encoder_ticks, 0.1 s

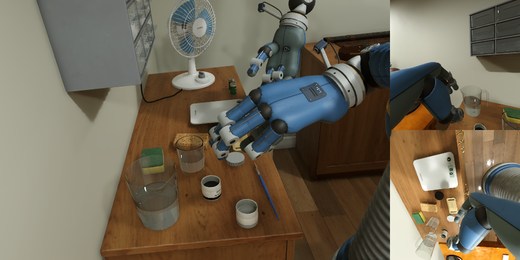R joints 138 31 13 136 159 -19 -44, 585 -143 193, 65 73 -18, -13 -12 -98, 35, tips 27 33 198, 27 117 200, 11 70 120, -19 65 107. L joints 97 43 62 132 11 94 -34, 692 202 205, 63 -18 -76, -68 -59 -43, 66, tips 27 -29 198, 42 -121 200, 11 -121 200, -18 -65 106. Torso joints 329. Camera 759 775 578, 2 -87 -50, -99 3 -10
3618,2402,2196,3600,3852,1828,1551,35,27,33,198,27,117,200,11,70,120,-19,65,107,3148,2536,2754,3546,2172,3123,1657,66,27,-29,198,42,-121,200,11,-121,200,-18,-65,106,329

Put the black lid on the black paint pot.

3589,2385,2250,3599,3884,1840,1675,35,27,33,198,27,117,200,11,70,120,-18,64,107,3177,2472,2776,3496,2287,3073,1565,66,26,-28,198,42,-121,199,11,-121,200,-19,-64,106,329
